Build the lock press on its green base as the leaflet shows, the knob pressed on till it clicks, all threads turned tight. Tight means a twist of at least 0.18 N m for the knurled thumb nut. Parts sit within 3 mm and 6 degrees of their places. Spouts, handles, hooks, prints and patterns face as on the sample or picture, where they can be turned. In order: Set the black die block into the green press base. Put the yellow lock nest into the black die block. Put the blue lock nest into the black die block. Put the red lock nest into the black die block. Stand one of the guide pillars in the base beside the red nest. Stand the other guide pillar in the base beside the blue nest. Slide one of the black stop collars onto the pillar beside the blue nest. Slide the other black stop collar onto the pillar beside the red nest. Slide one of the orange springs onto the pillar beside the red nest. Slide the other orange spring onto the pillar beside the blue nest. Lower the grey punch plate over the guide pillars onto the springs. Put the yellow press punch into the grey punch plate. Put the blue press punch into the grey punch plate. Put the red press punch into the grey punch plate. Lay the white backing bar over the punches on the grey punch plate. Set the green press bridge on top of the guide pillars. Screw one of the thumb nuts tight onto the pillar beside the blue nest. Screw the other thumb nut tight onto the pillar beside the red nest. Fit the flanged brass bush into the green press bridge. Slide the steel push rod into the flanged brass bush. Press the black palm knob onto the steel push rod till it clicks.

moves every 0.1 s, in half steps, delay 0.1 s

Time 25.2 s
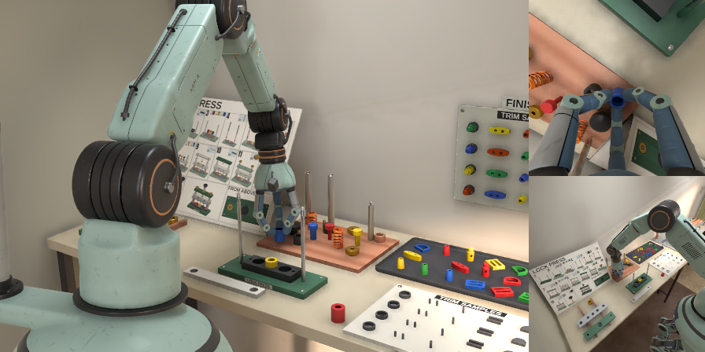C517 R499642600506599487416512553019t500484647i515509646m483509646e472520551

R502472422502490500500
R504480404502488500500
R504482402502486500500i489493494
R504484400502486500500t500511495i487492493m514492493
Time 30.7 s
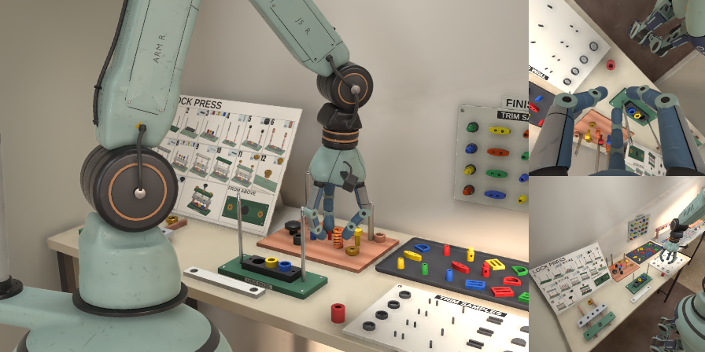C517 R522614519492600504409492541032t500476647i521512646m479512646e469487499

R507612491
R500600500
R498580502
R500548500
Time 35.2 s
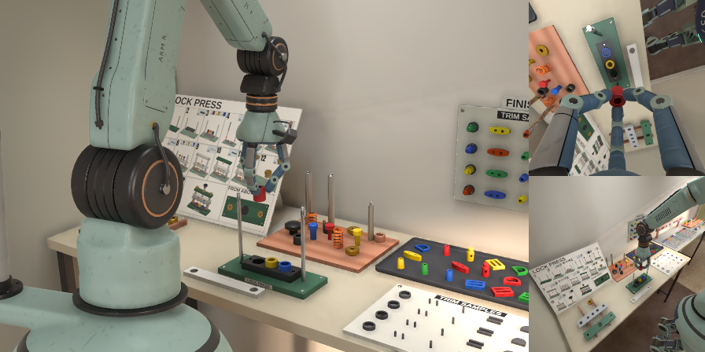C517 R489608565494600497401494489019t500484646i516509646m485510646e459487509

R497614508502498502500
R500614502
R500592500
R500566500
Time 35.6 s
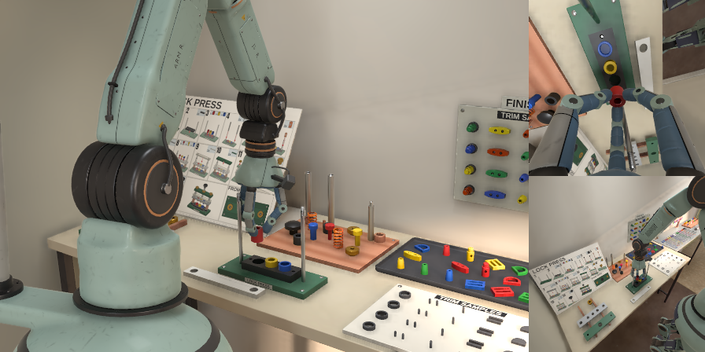C517 R488631567493600497401493487019t500484646i516509646m485510646e467496524

R500534500
hold
R498500498
hold
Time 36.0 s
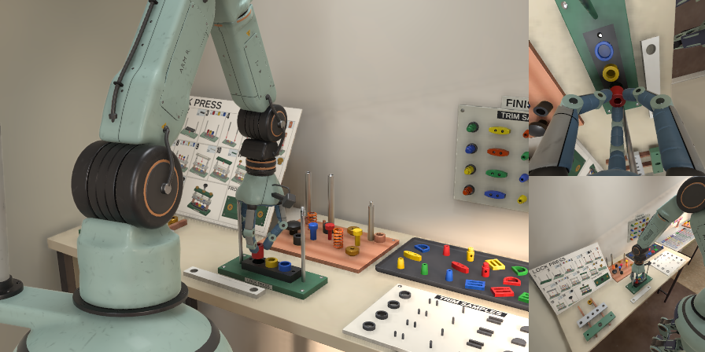C517 R488638567493600498401493487019t500484646i516509646m485510646e470500530

R500500500
R502504500500500498500
R500510498502500496500
R500510498
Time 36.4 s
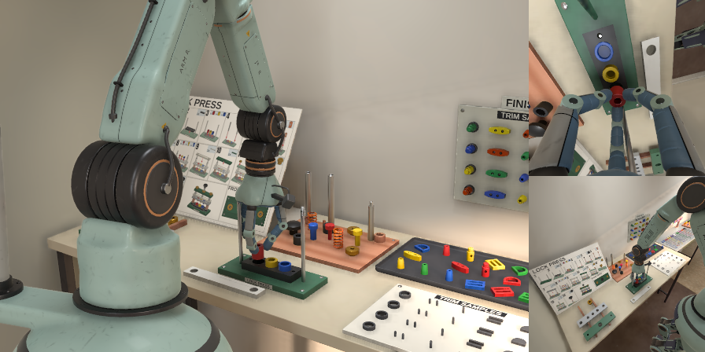C517 R488638567494600498401494487019t500484646i516509646m485510646e470500530

R500508498
R500510500
R500510500
Ri484492491m514490492
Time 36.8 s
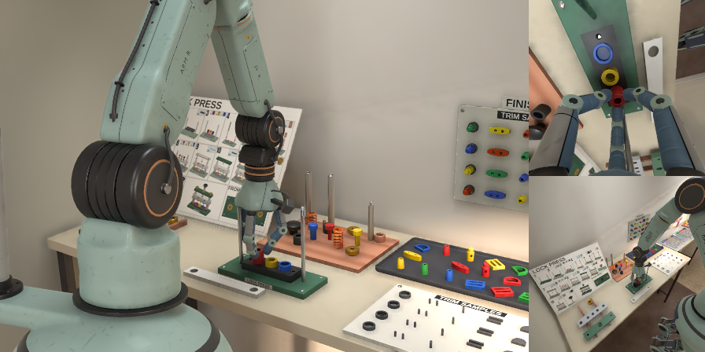C517 R488641566495600499401495487019t500484646i516509646m485510646e470501531

hold
R500500500
hold
hold
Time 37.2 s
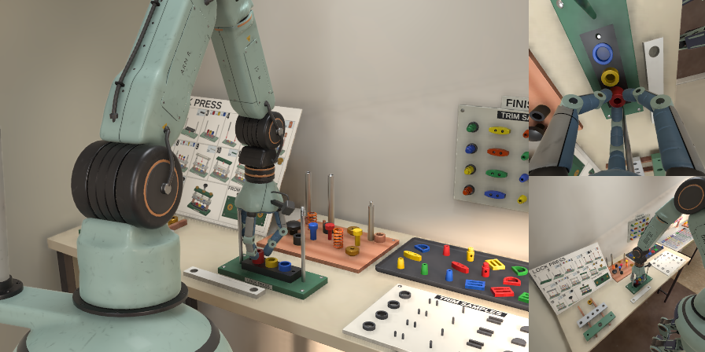C517 R488641566495600499401495487019t500484646i515509646m484509646e471501531

R500506500
R500512500
R500512500
R500508500
R500504500
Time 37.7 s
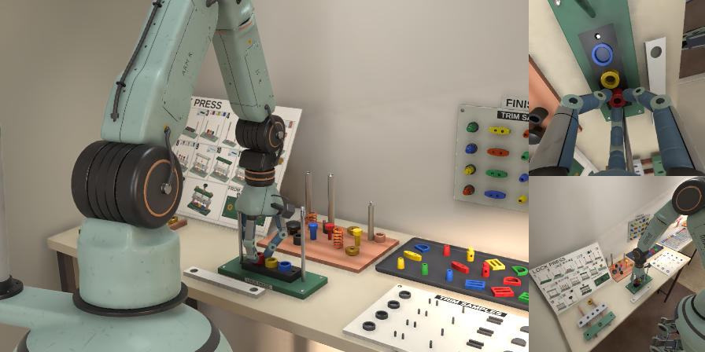C517 R488643566495600499401495487019t500484646i515509646m484509646e471503533

hold
hold
R500500500t500509496i488493494m511494495
Rt500503498i496498498m504498498
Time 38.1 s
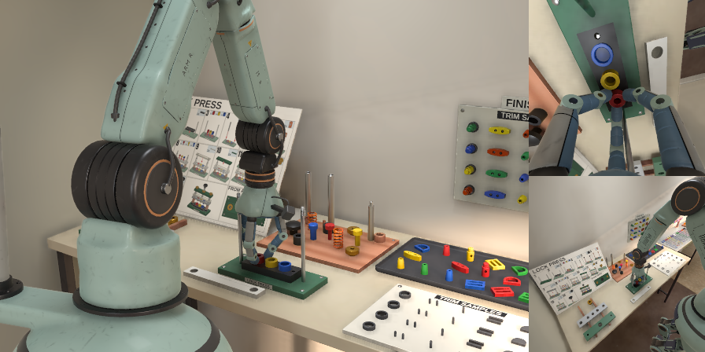C517 R488644566495600499401495487019t500484646i515509646m484509646e472503533

Rt500499500i501501500m499500500
Rt500497500i503502500m497501500
Rt500496500i503502500m497502500
hold
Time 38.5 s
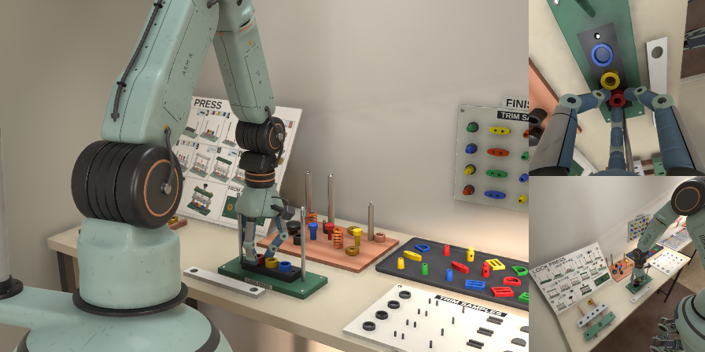C517 R488644566495600499401495487024t500481647i518511646m482510646e472503533

Rt500497500m499501500
Rt500498500
R502496502
R505476507500502500500
R514458518498506498500i501500500
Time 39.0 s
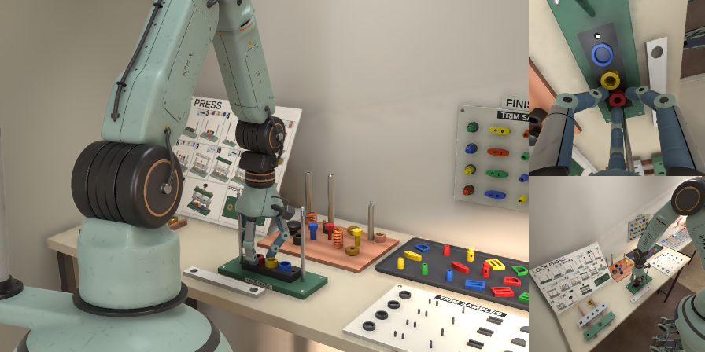C517 R488643567495600499401495487029t500477647i519512646m480511646e472503533

R532454544498514498500m499500500
R549460569500522498500
R558464580500524498500t500499500
R560462583500526498500
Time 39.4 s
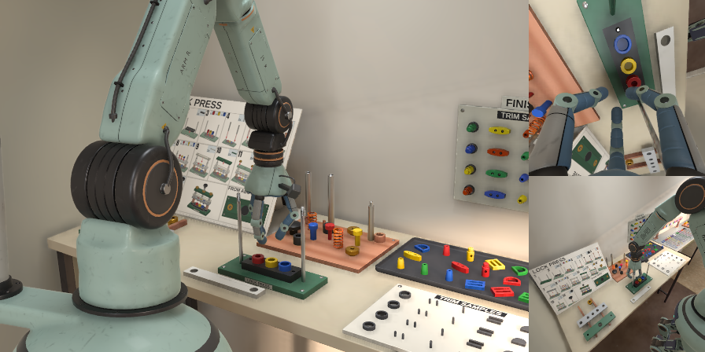C517 R495634575496600499400496497030t500477647i520512646m480511646e471501531

R558462580500526498500
R558464580500524498500
R560464583500524496500
R558464582500526496500
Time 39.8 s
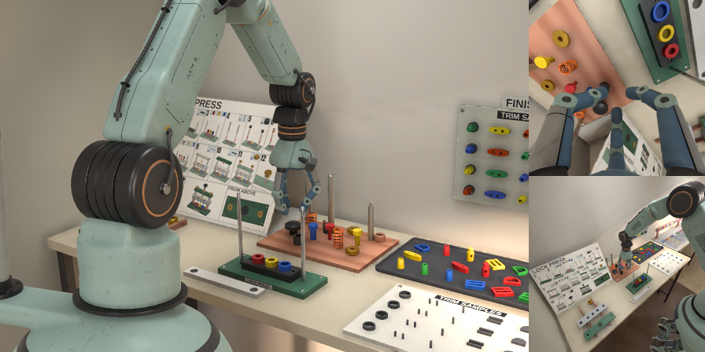C517 R508626593497600499401497516031t500476647i520512646m480511646e476507537

R558462580502526498500
R558464578502524498500
R558464578502524496500
R554468578502524496500
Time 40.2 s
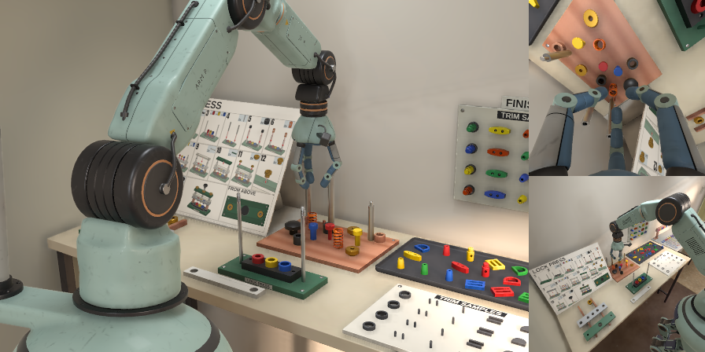C517 R521618611498600499406498534031t500476647i520512646m480511646e481518544

R540486560502518498500
R528502539502512498500
R514506520
hold
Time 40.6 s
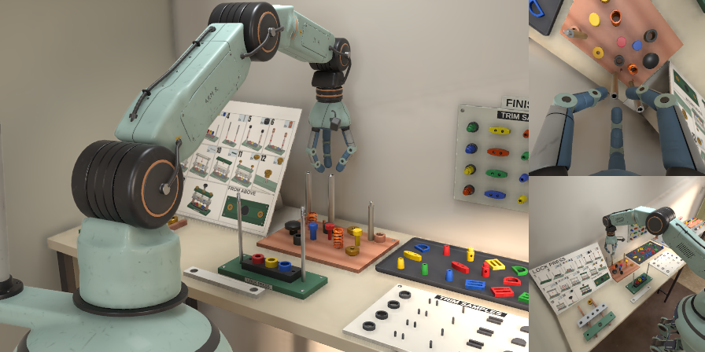C517 R530615624499600500412499547031t500476647i520512646m480511646e486531552

R500500500500500500500
hold
hold
R500530502
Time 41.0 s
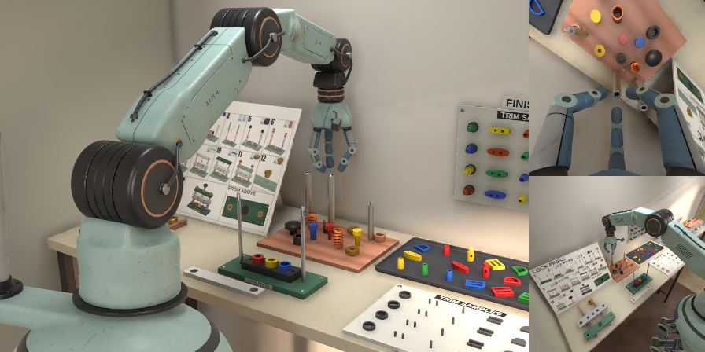C517 R531615625499600500412499548031t500476647i520512646m480511646e487533552

R502558504502500500500
R502568504
R500558502
R498536500
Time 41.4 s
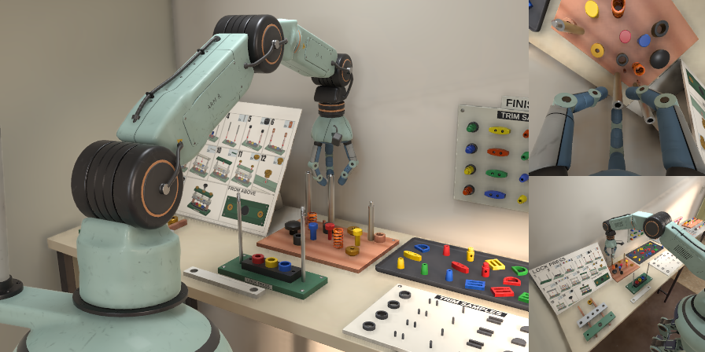C517 R531625625499600501412499548031t500476647i520512646m480511646e488537554

R500512500
hold
hold
R500500500t500505500i496498500m504498500
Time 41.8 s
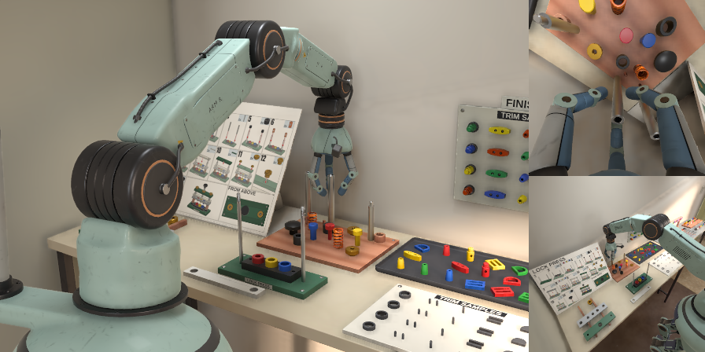C517 R531630625499600501412499548031t500476647i520512646m480511646e488538554

hold
Rt500505500i496498500m504498500
Rt500505500i496497500m504498500
Rt500505500i496497500m504498500
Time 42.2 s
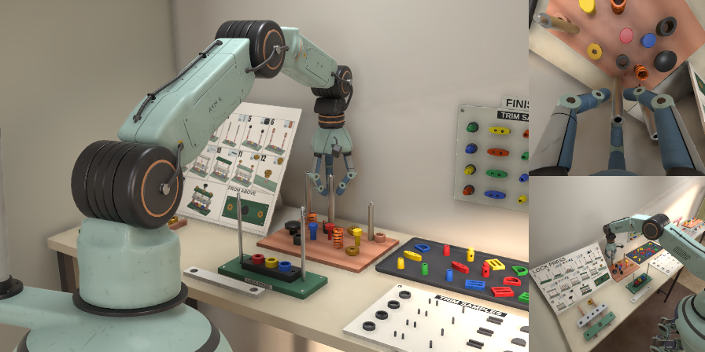C517 R531630625499600501412499548022t500482647i516510646m483509647e488538554

Rt500505500i496497500m504498500
Rt500505500i496498500m504498500
Rt500505500i496498500m504498500
Rt500502499i497498499m503498499
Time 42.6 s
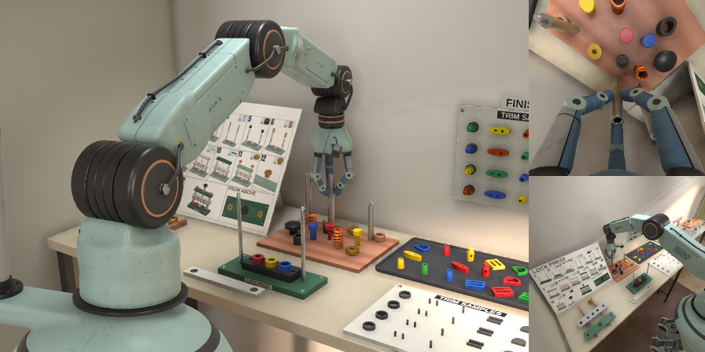C517 R531630625499600501412499548013t500487647i513507647m487508647e488538554

Rt500506496i491495494m509495494
Rt500511493i485491490m515491490
Rt500513493i484491490m516491490
Rm515491491
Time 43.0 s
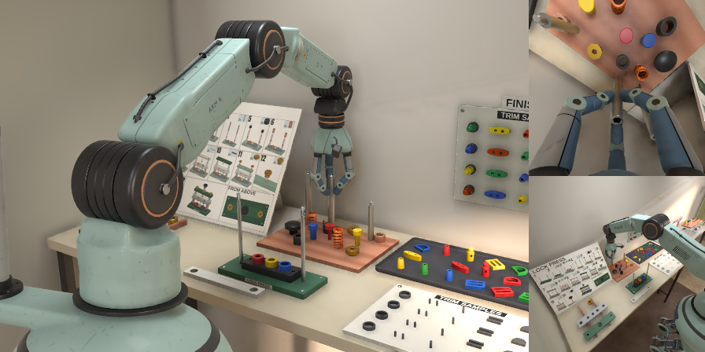C517 R531630625499600501412499548010t500488646i512506646m489507646e488538554

Rt500512494
hold
hold
R500474500
R494448495
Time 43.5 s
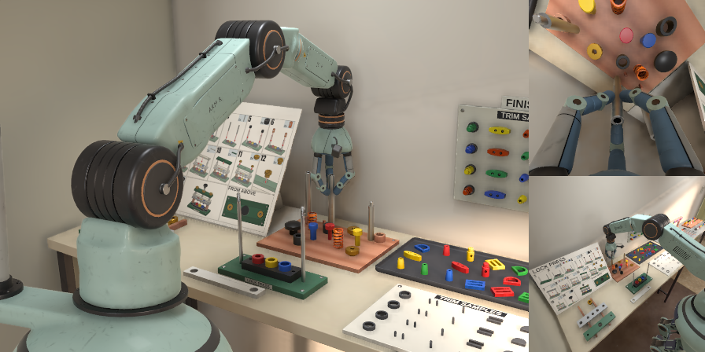C517 R531630625499600501412499548010t500488646i511506646m489507646e488538554

R474436475
R453440453
R440444439
R438452435
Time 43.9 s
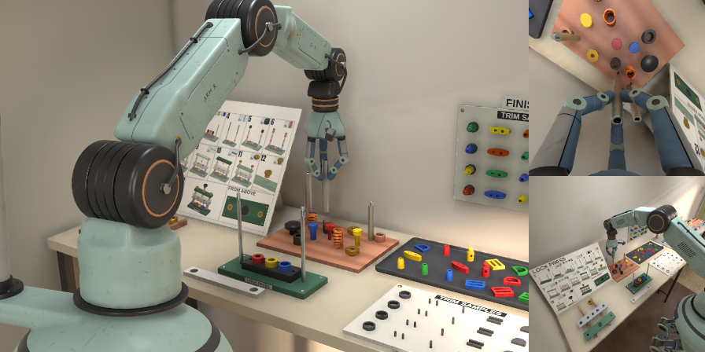C517 R525618620500600501412499548010t500488646i511507646m489507646e484525549

R437454433
R433452433
R433452433500500502500
R435452433
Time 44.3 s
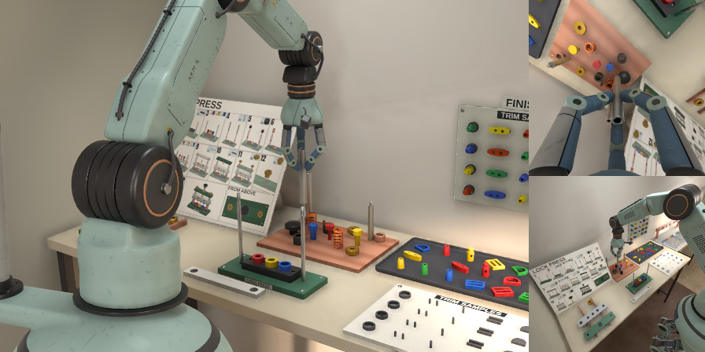C517 R513609608500600502412499548010t500488646i511507646m489507646e474506536

R436452435
R434452435
R434452435
R434454435
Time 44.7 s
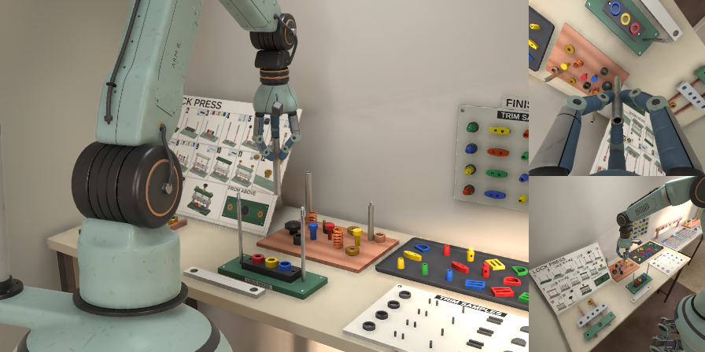C517 R497597592500600502412498548010t500488646i511507646m489507646e463493521

R434454435500500500500
R440458439
R455478453
R471502471
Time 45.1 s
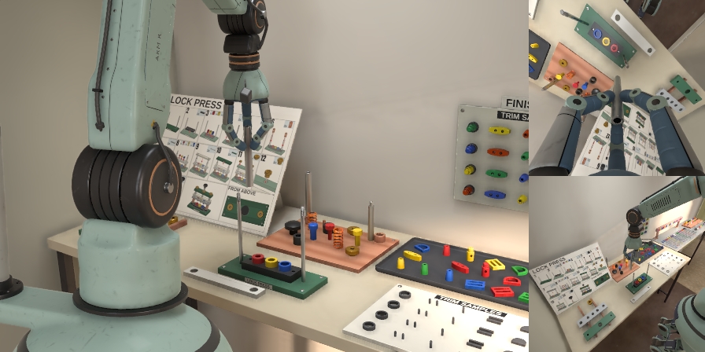C517 R483587578500600503412499548010t500488646i511507646m489507646e454485504

R487508489
R496502498
hold
hold
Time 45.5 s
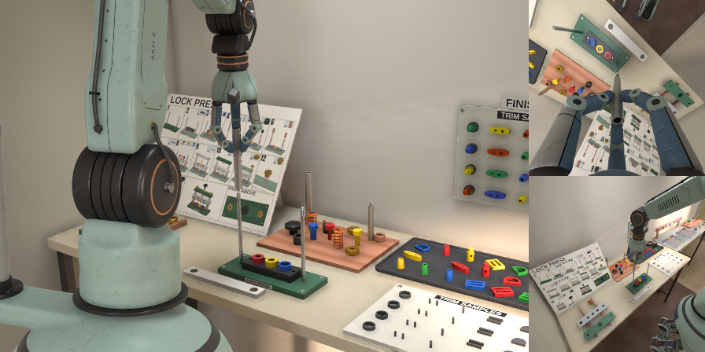C517 R479588574500600502412499548010t500488646i511507646m489507646e452484500

R500504500496500502500
R500506498494500501500
R500508500
R500508500
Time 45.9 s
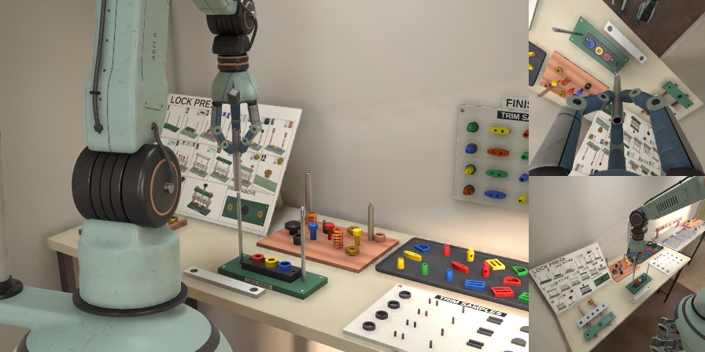C517 R479589574499600500412499548010t500488646i511507646m489507646e453484502

R500508500
R500508500
hold
hold
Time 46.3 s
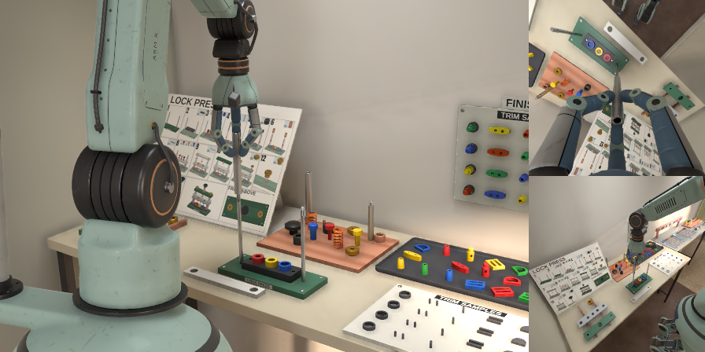C517 R479590574499600500412499548010t500488646i511507646m489507646e453485503

hold
R500510500t500519489i476486482m523486483
R500522500t500527481i467480470m533481471
R500534500t500528481i466480469m534480470
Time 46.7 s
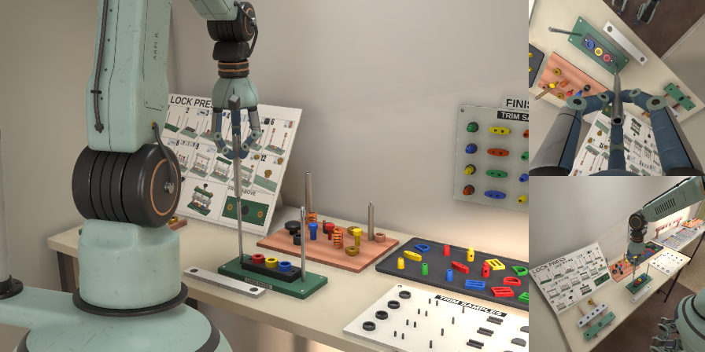C517 R479592574499600500412499548009t500489646i511506646m489507646e453485503

R500544500
R500550500t500527481
R498552500
R498564498
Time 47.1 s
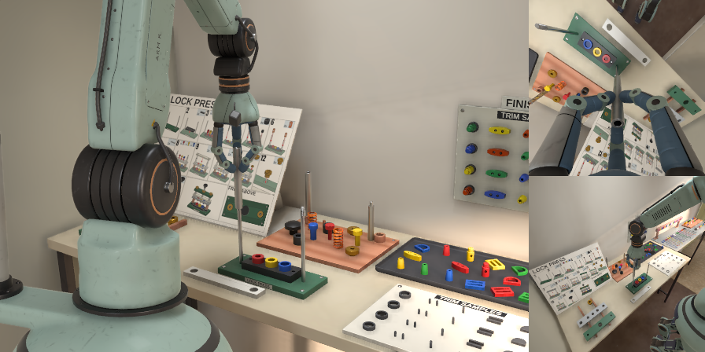C517 R479600574499600500412499548008t500489645i511506645m489507645e455486507

R500568498
R500568500
R500568500
R498568500
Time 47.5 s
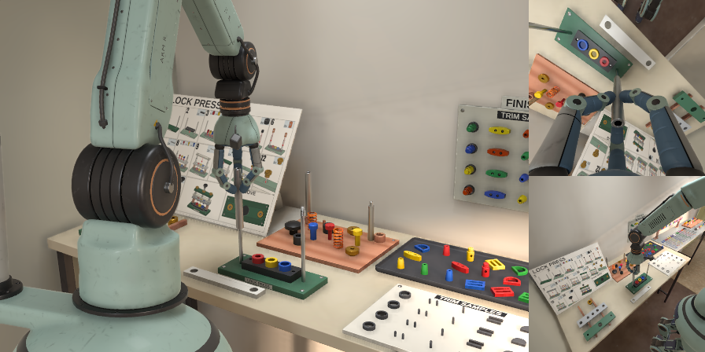C517 R479611573499600500412499548008t500489645i511506645m489507645e457488513

R498566500
R500568500
R500566500
R498562500
